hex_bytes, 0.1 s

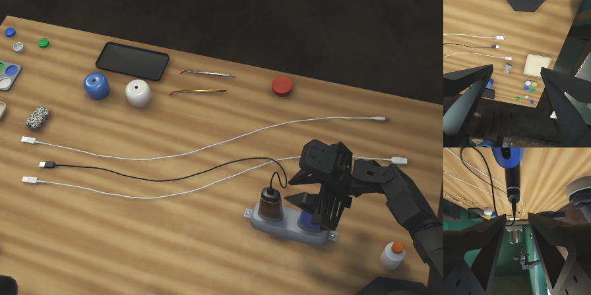R 54 892 398, -74 63 24, -30 1 -95, 30. L -632 763 581, 7 100 -4, -98 8 20, 66. Camera 1083, -7 87 48, 100 8 0

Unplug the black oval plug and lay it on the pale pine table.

80A7E88228057FF8088B8800800800800800800000
